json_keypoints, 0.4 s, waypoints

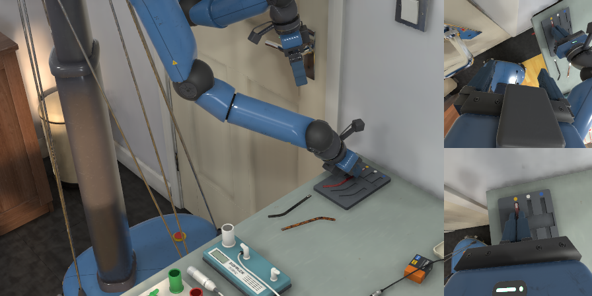R 580 -245 805, 51 37 -78, 59 -81 0, 6. L 454 -97 1029, 21 0 -98, 0 -100 0, 94. Camera 209 -1690 1947, 2 81 -58, 100 -6 -6
{"right": {"points": [518.8, -288.8, 898.3, 571.9, -234.3, 804.6, 587.2, -255.4, 804.6]}, "left": {"points": [429.6, -97.2, 1146.0, 454.4, -154.0, 1028.5, 454.4, -40.0, 1028.6]}}

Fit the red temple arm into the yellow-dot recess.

{"right": {"points": [519.2, -289.1, 898.1, 567.8, -228.4, 804.3, 592.1, -261.9, 804.4]}, "left": {"points": [429.7, -97.4, 1145.9, 454.4, -154.1, 1028.4, 454.5, -40.1, 1028.6]}}
